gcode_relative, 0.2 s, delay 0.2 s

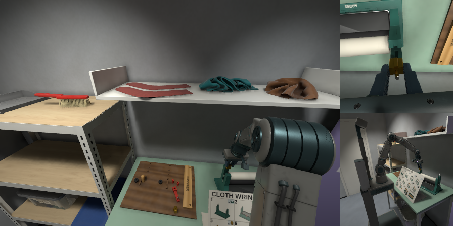R 569 -120 243, 25 2 -97, -12 99 -1, 23. Base. Camera 15 161 807, 90 10 -42, 11 -99 0

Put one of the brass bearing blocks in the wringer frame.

G91 G1 X0.6 Y0.1 Z-4.6 A0.0 B0.0 C0.0 S0.0
